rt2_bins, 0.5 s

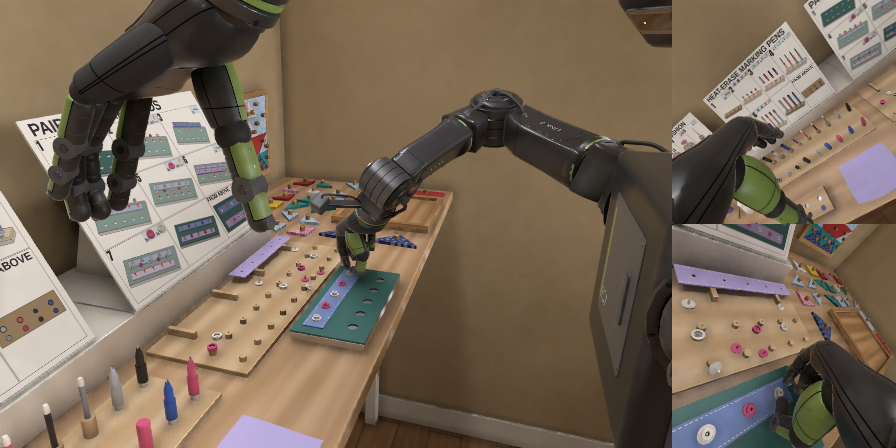R 478 -265 22, 0 0 -100, 63 -78 0, 7, tips 17 31 107, 18 62 108, 7 43 73, -10 40 65, -21 39 59. L 424 285 327, 0 0 -100, -100 0 0, 96, tips 15 12 123, 21 -106 124, 4 -106 125, -13 -107 122, -28 -104 102. Base. Camera 214 566 435, 31 -89 -34, -94 -33 0

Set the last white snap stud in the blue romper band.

0 128 127 128 128 128 128 255 129 132 128 129 120 128 128 128 129 128 128 128 128 128 128 128 128 128 128 128 128 0 128 128 128 128 128 128 128 128 128 128 128 128 128 128 128 128 128 128
